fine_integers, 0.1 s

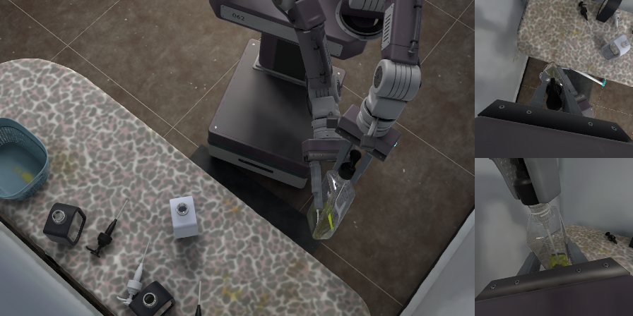R 557 267 875, 88 39 -27, 45 -88 17, 51. L 517 268 988, 30 -5 -95, -26 -97 -3, 32. Camera 1037 195 2107, -38 -12 -92, -36 93 2
55677,26658,87527,-22855,-7079,-18044,5101,51737,26830,98819,30682,-4103,4833,3159

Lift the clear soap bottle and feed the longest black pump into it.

55684,26662,87554,-22843,-7080,-18064,4634,51848,26789,98508,30687,-1413,4691,2564
